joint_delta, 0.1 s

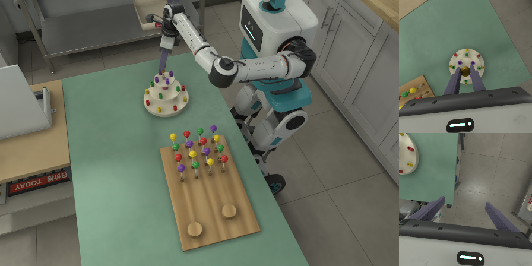R joints 112 79 -87 107 -78 112 -150, 370 -420 232, 0 0 -100, 0 -100 0, 128. L joints 97 7 -78 81 83 -95 52, 512 -42 217, 24 -10 -97, -37 -93 0, 28. Torso joints 322. Base. Camera 676 1048 1148, -18 -59 -79, -96 29 0

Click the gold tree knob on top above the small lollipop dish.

L494501497503496504502488
